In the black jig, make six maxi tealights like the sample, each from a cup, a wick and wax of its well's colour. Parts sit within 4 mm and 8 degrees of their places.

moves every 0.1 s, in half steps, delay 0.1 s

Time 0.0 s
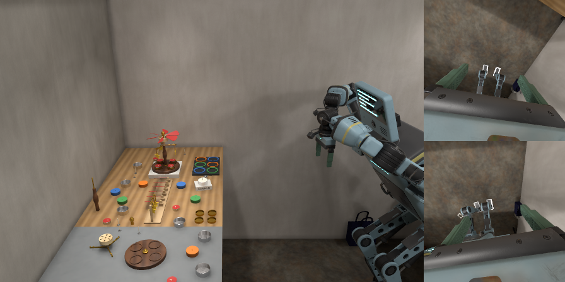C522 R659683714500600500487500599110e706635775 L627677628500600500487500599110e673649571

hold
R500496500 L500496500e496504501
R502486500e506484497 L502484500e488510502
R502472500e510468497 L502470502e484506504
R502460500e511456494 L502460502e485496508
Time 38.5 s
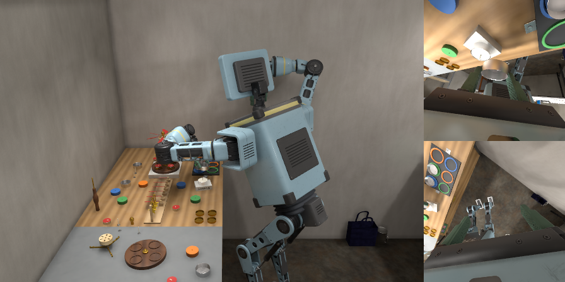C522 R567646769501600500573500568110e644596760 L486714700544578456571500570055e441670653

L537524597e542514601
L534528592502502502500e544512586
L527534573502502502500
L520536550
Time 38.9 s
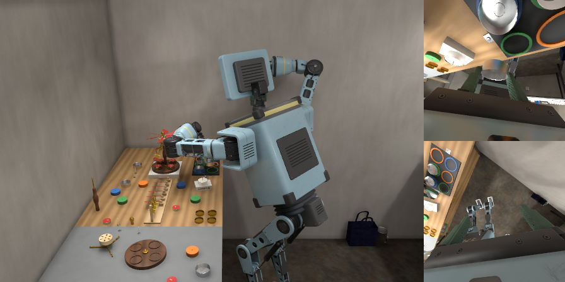C522 R567646769501600500573500568110e644596760 L494719720542579454573501568055e450672673

L510534525
L503526510
L498516502502500500500
L500508500
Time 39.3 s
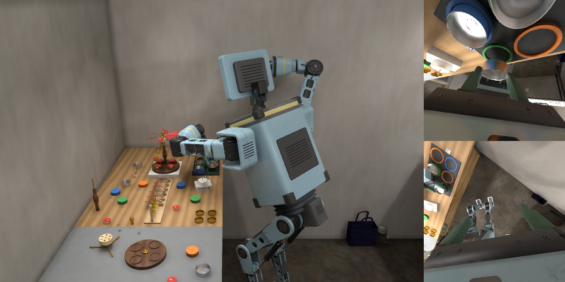C522 R567646769500600500573500568110e644596760 L496725726542579454573501568055e453675676

hold
hold
hold
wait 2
L498508500
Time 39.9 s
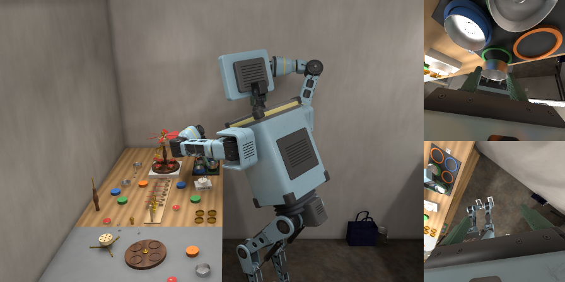C522 R567646769500600500573500568110e644596760 L496726725542579455573500568055e453676676

L498518500
L500524498
L500524498
L500520500
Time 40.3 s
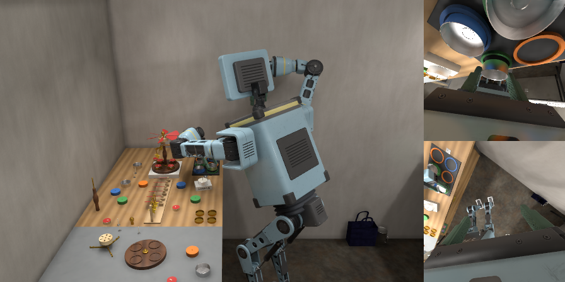C522 R567646769500600500573500568110e644596760 L495731725542579455573500568055e453678676

L500514500
L500508500
L500504500500500500511
hold
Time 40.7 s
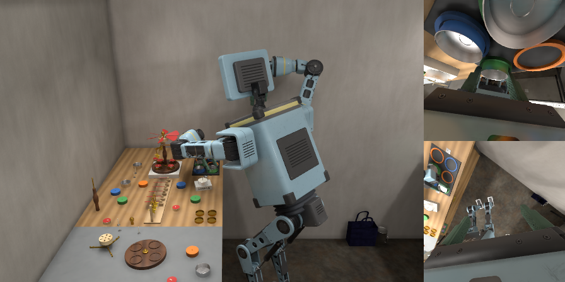C522 R567646769500600500573500568110e644596760 L495733725542579455573500568061e454679676

hold
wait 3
L500486500
L502468502
L513450508
